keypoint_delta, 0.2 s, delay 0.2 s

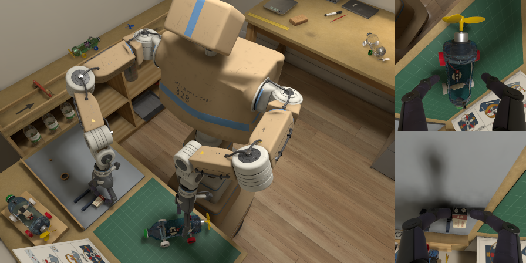R -370 1078 495, -19 94 -29, 84 0 -55, 32, tips 0 -24 130, 0 24 131. L -57 1023 383, -15 93 -33, 23 -29 -93, 83, tips 0 50 146, 0 -50 146. Base. Camera 1087, 0 79 61, 100 0 0

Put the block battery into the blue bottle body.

R500500500504500497496500503t500498500i500492500 L505453508500500498498500507t500500500i500500500 B500500500
